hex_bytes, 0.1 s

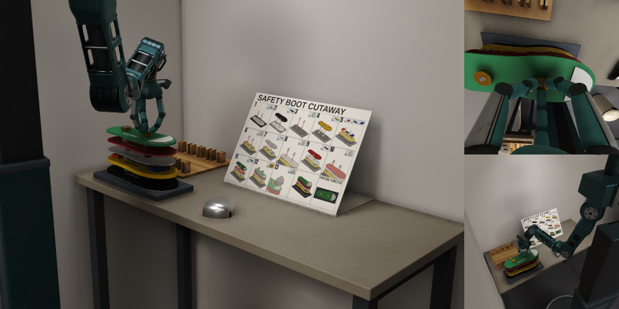R -250 417 1774, 0 100 -1, 38 -1 -93, 13, tips 0 -15 152, 14 8 153, -12 7 151. Base. Camera 662, 0 27 96, 100 0 0

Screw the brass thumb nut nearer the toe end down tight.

7FE8007F47FE7F8883E2F8008008008008008007FF80180C800800800
